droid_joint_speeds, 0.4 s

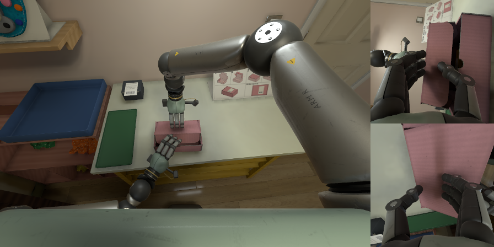R joints 100 -6 -125 68 -61 28 -16, 547 40 128, -12 0 -99, -99 -6 12, 39, tips 0 -29 145, 23 28 147, 0 28 146, -23 27 147. L joints 11 44 -86 112 54 5 26, 433 46 125, 84 -53 6, 5 -3 -100, 24, tips 0 20 144, 23 -21 146, 0 -21 146, -23 -22 147. Torso joints 794. Base. Head 0 55. Camera 126 2 710, 57 0 -82, 0 -100 0

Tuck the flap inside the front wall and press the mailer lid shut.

[0.00, 0.05, 0.03, 0.12, 0.04, -0.13, 0.06, 0.68, 0.000, 0.000, 0.000, 0.000, 0.000, 0.000, 0.000, 0.000, 0.000, 0.000, 0.000, 0.000, -0.01, -0.04, 0.01, -0.07, 0.02, 0.03, 0.03, 0.77, 0.000, 0.004, -0.001, 0.000, 0.000, 0.000, 0.000, 0.000, 0.000, 0.000, 0.000, 0.000, 0.000, 0.000, 0.000, 0.000, 0.00, 0.00]
